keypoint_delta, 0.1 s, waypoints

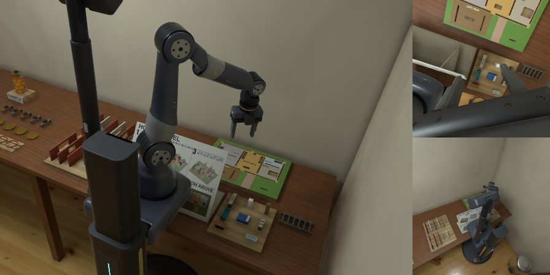R 199 740 1092, -2 100 8, 98 0 20, 68. Base. Camera 1062, 5 57 82, 100 -8 0

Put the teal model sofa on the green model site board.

R500500462499500482481500530 B501501500
